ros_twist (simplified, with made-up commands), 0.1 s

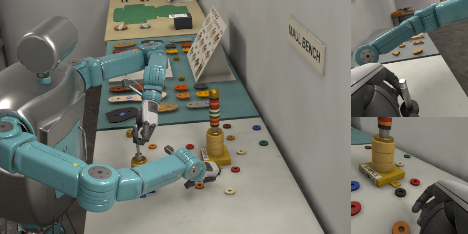R 566 56 20, -32 38 -87, 75 66 1, 29, tips 16 16 107, 16 78 108, 6 43 74. L 374 34 160, -40 -31 -86, -58 81 -2, 14, tips 17 -26 106, 18 -65 107, 7 -45 64. Base. Camera 844 -1277 902, -23 87 -43, 97 23 -5

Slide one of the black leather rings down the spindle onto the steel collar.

right_twist: {linear: {x: 0.000, y: 0.000, z: 0.000}, angular: {x: 0.00, y: 0.00, z: 0.00}}
right_gripper: {position: 0.030}
right_thumb: {thumb_x: 0.000, thumb_y: 0.000, thumb_z: 0.000}
right_index: {index_x: 0.000, index_y: 0.000, index_z: 0.000}
right_middle: {middle_x: 0.000, middle_y: 0.000, middle_z: 0.000}
left_twist: {linear: {x: -0.001, y: -0.003, z: -0.110}, angular: {x: 0.00, y: 0.00, z: 0.00}}
left_gripper: {position: 0.011}
left_thumb: {thumb_x: 0.000, thumb_y: 0.000, thumb_z: 0.000}
left_index: {index_x: 0.000, index_y: 0.000, index_z: 0.000}
left_middle: {middle_x: 0.000, middle_y: 0.000, middle_z: 0.000}
cmd_vel: {linear: {x: 0.000, y: 0.000}, angular: {z: 0.00}}
